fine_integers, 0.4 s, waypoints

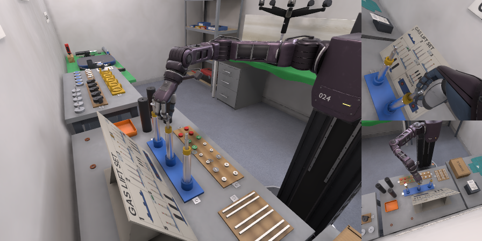R 578 -264 231, 1 2 -100, 90 44 2, 17, tips 12 25 105, 20 53 105, 5 55 104, -9 36 49, -18 35 44. Base. Camera 775 243 561, -37 -76 -54, -89 45 -2
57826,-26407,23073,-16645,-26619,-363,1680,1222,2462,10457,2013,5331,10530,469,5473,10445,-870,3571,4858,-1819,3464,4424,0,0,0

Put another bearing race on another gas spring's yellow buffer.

57866,-26399,22642,-16647,-26621,-355,2623,1200,1860,10494,2036,5923,10563,466,6013,10478,-881,3587,4830,-1774,3466,4423,-2,-16,0
